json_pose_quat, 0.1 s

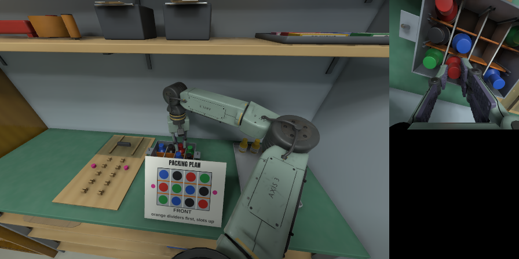R 695 124 95, 0 0 -100, -32 95 0, 22. Base. Camera 243 9 526, 80 9 -60, 11 -99 0
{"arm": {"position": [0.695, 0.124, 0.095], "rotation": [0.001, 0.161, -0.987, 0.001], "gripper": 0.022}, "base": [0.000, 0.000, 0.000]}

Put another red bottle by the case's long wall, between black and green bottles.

{"arm": {"position": [0.694, 0.124, 0.087], "gripper": 0.017}}
